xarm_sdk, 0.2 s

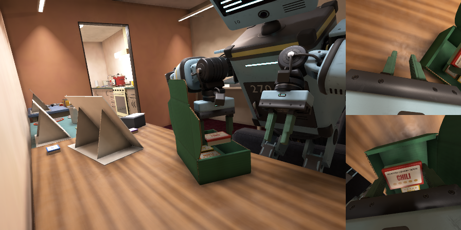R 496 26 111, 0 0 -100, 92 -38 0, 79. L 452 190 133, 50 3 -87, 4 -100 -1, 30. Base. Camera 930 436 321, -55 -81 -21, -81 58 -11
right.set_servo_cartesian([495.8, 26.3, 110.7, -179.9, 0.1, 67.5])
right.set_gripper_position(611)
left.set_servo_cartesian([451.6, 189.7, 132.7, -179.5, -30.1, 1.9])
left.set_gripper_position(233)
base.move(0.0, 0.0, 0.0)

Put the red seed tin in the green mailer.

right.set_servo_cartesian([496.0, 25.4, 70.9, -179.9, 0.2, 67.4])
right.set_gripper_position(534)
left.set_servo_cartesian([451.7, 189.6, 132.6, -179.5, -30.1, 2.0])
base.move(0.1, 0.0, 0.0)
